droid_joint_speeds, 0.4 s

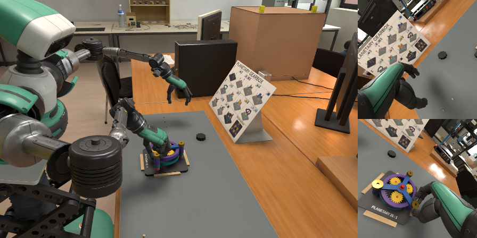R joints 107 42 -101 131 49 -84 97, 456 -59 826, 0 1 -100, 100 -5 0, 16, tips 14 30 124, 24 62 125, 6 61 124, -10 42 56, -22 41 51. L joints 115 70 -104 102 81 -50 20, 596 296 861, 0 0 -100, -96 28 0, 67, tips 15 -6 124, 24 -88 125, 6 -87 125, -10 -40 66, -21 -39 60. Torso joints 156. Base. Camera 401 -784 1377, 16 86 -49, 98 -17 2

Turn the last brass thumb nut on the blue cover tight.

[0.15, -0.66, -0.10, -0.56, 0.73, -0.79, 1.62, 1.00, 0.002, 0.019, -0.010, -0.001, -0.010, -0.005, -0.002, -0.007, -0.005, 0.001, 0.004, -0.002, 0.000, 0.000, 0.000, 0.00, -0.01, 0.00, 0.00, -0.01, 0.00, 0.01, 0.31, 0.000, 0.000, 0.000, 0.000, 0.000, 0.000, 0.000, 0.000, 0.000, 0.000, 0.000, 0.000, 0.000, 0.000, 0.000, 0.001, 0.000, 0.000, 0.000]
